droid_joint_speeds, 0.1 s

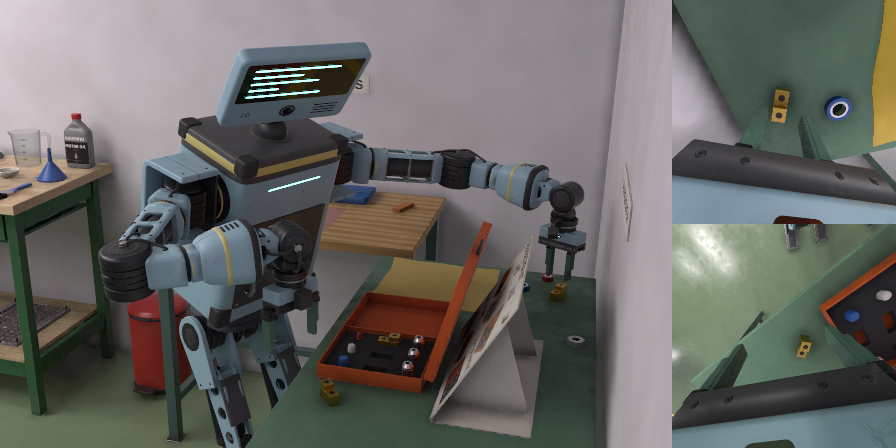R joints 97 60 -79 126 88 -95 66, 378 -258 1007, -1 0 -100, 0 100 0, 110. L joints 98 55 -86 51 89 -85 81, 551 556 953, 0 -2 -100, -100 7 0, 43. Torso joints 478. Base. Camera 1430 -1284 1739, -64 70 -32, 74 67 0

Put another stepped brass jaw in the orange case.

[0.00, -0.01, 0.00, -0.01, 0.00, 0.00, 0.00, 0.00, 0.00, -0.03, 0.00, -0.08, 0.00, 0.00, -0.04, 0.61, 0.000, 0.000, 0.000, 0.00]
